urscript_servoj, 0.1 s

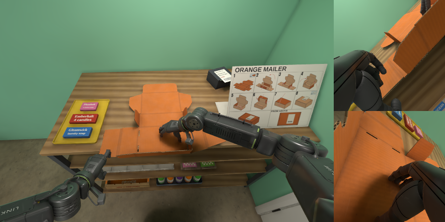R joints 49 33 -76 89 67 -43 -18, 493 -40 13, 1 1 -100, 39 92 2, 79, tips 12 -6 104, 18 83 105, 3 87 105, -11 84 102, -23 83 88. L joints 5 70 -61 132 -29 -48 89, 368 216 40, 34 -7 -94, -92 20 -34, 31, tips 13 -9 91, 13 -70 91, 5 -37 62, -8 -34 56, -18 -33 50. Torso joints 804. Base. Head -3 49. Camera 127 -2 631, 65 -3 -76, -5 -100 0
servoj([0.8608, 0.5821, -1.3248, 1.5610, 1.1745, -0.7568, -0.3077]) # right
rq_move(5) # right
set_thumb([0.012, -0.006, 0.104]) # right
set_index([0.018, 0.083, 0.105]) # right
set_middle([0.003, 0.087, 0.105]) # right
set_ring([-0.011, 0.084, 0.102]) # right
set_little([-0.023, 0.083, 0.088]) # right
servoj([0.0863, 1.2249, -1.0573, 2.2966, -0.5049, -0.8387, 1.5551]) # left
rq_move(155) # left
set_thumb([0.013, -0.009, 0.091]) # left
set_index([0.013, -0.070, 0.091]) # left
set_middle([0.005, -0.037, 0.062]) # left
set_ring([-0.008, -0.034, 0.056]) # left
set_little([-0.018, -0.033, 0.050]) # left
set_torso([0.804])
set_base([0.000, 0.000, 0.0000])
set_head([-0.0515, 0.8608])

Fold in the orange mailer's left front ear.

servoj([0.8577, 0.5730, -1.3336, 1.5378, 1.1820, -0.7622, -0.3223]) # right
rq_move(52) # right
set_thumb([0.011, -0.001, 0.105]) # right
set_index([0.018, 0.082, 0.105]) # right
set_middle([0.004, 0.077, 0.107]) # right
set_ring([-0.010, 0.084, 0.102]) # right
set_little([-0.023, 0.082, 0.089]) # right
servoj([-0.0586, 1.0827, -1.1204, 2.2775, -0.7894, -1.0335, 1.6590]) # left
rq_move(156) # left
set_index([0.012, -0.069, 0.092]) # left
set_ring([-0.009, -0.033, 0.056]) # left
set_torso([0.803])
set_base([0.000, 0.000, -0.0001])
